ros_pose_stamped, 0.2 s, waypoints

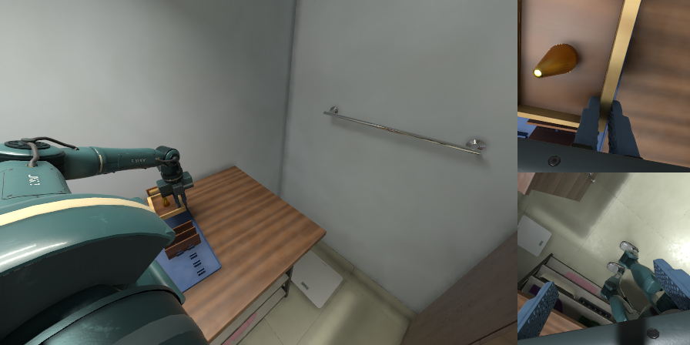R 370 -278 420, -1 -1 -100, -76 -65 1, 110. L 314 627 120, 0 0 -100, 97 -25 0, 11. Base. Head 40 34. Camera 97 57 624, 63 53 -56, 64 -77 0
right_pose: {position: {x: 0.3697, y: -0.2780, z: 0.4197}, orientation: {x: 0.907, y: -0.421, z: -0.001, w: 0.005}}
right_gripper: {position: 0.1100}
left_pose: {position: {x: 0.3135, y: 0.6271, z: 0.1197}, orientation: {x: -0.792, y: -0.611, z: -0.002, w: 0.000}}
left_gripper: {position: 0.0114}
base: {forward: 0.0000, left: 0.0000, turn_left: 0.000}
head: {pan: 0.699, tilt: 0.593}

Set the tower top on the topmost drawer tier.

right_pose: {position: {x: 0.3697, y: -0.2781, z: 0.4197}, orientation: {x: 0.907, y: -0.421, z: -0.001, w: 0.004}}
left_pose: {position: {x: 0.3129, y: 0.6278, z: 0.1757}, orientation: {x: -0.792, y: -0.610, z: -0.001, w: 0.001}}
left_gripper: {position: 0.0000}
base: {forward: -0.0002, left: 0.0001, turn_left: 0.000}
